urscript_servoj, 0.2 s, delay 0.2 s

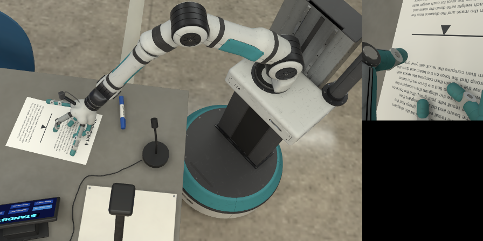R joints 37 59 93 -53 -21 -147, 668 -371 40, 68 -15 -72, -70 16 -70, 70, tips 0 -43 147, 113 -37 129, 25 35 147, -25 35 147, -113 -37 129. Torso joints 684. Camera 902 262 1444, -38 -25 -89, -75 65 13
servoj([0.6514, 1.0297, 1.6182, -0.9239, -0.3730, -2.5668])
rq_move(141)
set_thumb([0.000, -0.043, 0.147])
set_index([0.113, -0.037, 0.129])
set_middle([0.025, 0.035, 0.147])
set_ring([-0.025, 0.035, 0.147])
set_little([-0.113, -0.037, 0.129])
set_torso([0.684])

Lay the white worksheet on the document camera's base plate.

servoj([0.6510, 1.0397, 1.6120, -0.9159, -0.3747, -2.5760])
rq_move(142)
set_middle([0.025, 0.034, 0.147])
set_ring([-0.025, 0.034, 0.147])
